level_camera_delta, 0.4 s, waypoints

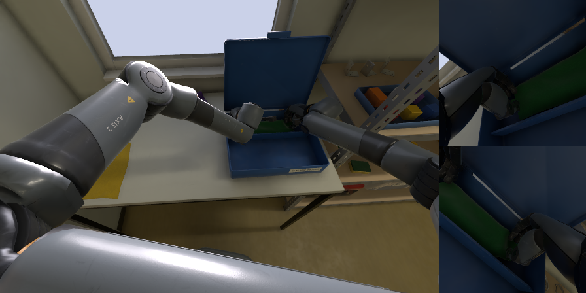R 312 635 549, -1 100 4, -20 -5 98, 18, tips 18 33 121, 25 66 124, 6 70 123, -15 71 121. L 92 637 536, -1 100 4, 21 4 -98, 18, tips 18 -33 121, 25 -66 123, 6 -69 124, -15 -71 121. Base. Head 10 56. Camera 1478, 0 83 56, 100 0 0

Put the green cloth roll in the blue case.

R500513498500500500514t499489502i500505501m500502501r500500500 L500513496500500500514t498510502i501495502m500498501r500500500 B500500500
